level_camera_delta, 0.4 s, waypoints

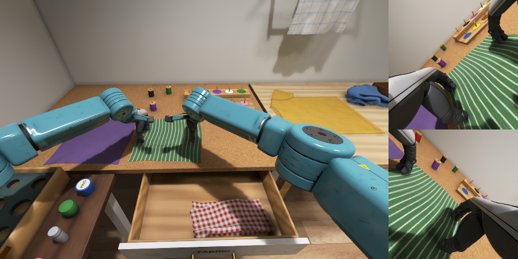R -5 441 505, 0 100 0, -1 0 100, 61, tips 15 9 125, 21 85 125, 4 85 125. L -195 441 501, 0 100 0, 1 0 -100, 61, tips 15 -9 124, 21 -85 125, 4 -85 125. Base. Head 0 40. Camera 1261, 0 64 76, 100 0 0

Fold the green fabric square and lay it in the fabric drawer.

R500507500500499501501t500501500i500500500m500500500 L500507499500500500499t500500500i500499500m500501500 B500499500
